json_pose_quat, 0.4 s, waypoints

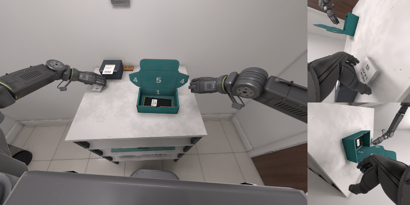R 494 -188 975, 70 -11 -70, -1 99 -17, 50, tips 13 8 104, 18 70 105, 3 71 105, -10 71 102, -23 72 92. L 587 366 878, 50 -7 -86, 5 100 -5, 74, tips 13 3 105, 17 -83 106, 3 -85 105, -10 -84 102, -23 -83 89. Base. Camera 126 5 1356, 59 3 -81, 6 -100 0
{"right": {"position": [0.494, -0.188, 0.975], "rotation": [0.379, -0.038, 0.921, -0.078], "gripper": 0.050, "thumb": [0.013, 0.008, 0.104], "index": [0.018, 0.070, 0.105], "middle": [0.003, 0.071, 0.105], "ring": [-0.010, 0.071, 0.102], "little": [-0.023, 0.072, 0.092]}, "left": {"position": [0.587, 0.366, 0.878], "rotation": [0.258, 0.018, 0.965, -0.031], "gripper": 0.074, "thumb": [0.013, 0.003, 0.105], "index": [0.017, -0.083, 0.106], "middle": [0.003, -0.085, 0.105], "ring": [-0.010, -0.084, 0.102], "little": [-0.023, -0.083, 0.089]}, "base": [0.000, 0.000, 0.000]}

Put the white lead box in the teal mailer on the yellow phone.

{"right": {"position": [0.494, -0.188, 0.976], "rotation": [0.380, -0.038, 0.921, -0.077], "little": [-0.023, 0.073, 0.092]}, "left": {"position": [0.588, 0.366, 0.865], "rotation": [0.259, 0.018, 0.965, -0.030], "thumb": [0.012, 0.004, 0.104], "index": [0.017, -0.083, 0.105], "middle": [0.003, -0.083, 0.105], "ring": [-0.010, -0.083, 0.102]}}
